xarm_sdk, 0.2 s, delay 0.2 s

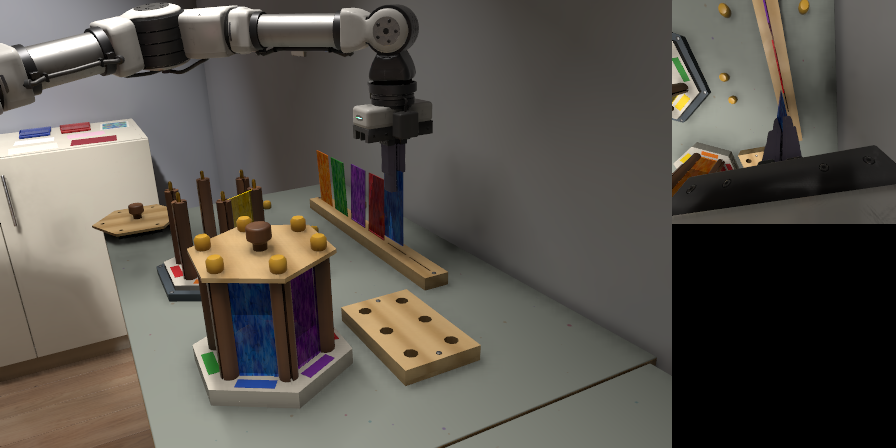R 867 -12 131, -1 0 -100, 99 17 -1, 1. Base. Camera 551 -798 388, 25 90 -35, 96 -29 -5
arm.set_servo_cartesian([867.0, -12.4, 131.1, -179.6, -0.1, 99.5])
arm.set_gripper_position(4)
base.move(0.0, 0.0, 0.0)

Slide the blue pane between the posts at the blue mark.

arm.set_servo_cartesian([804.6, -21.5, 201.1, -179.3, -1.8, 112.8])
arm.set_gripper_position(0)
base.move(-0.1, -0.1, 0.0)
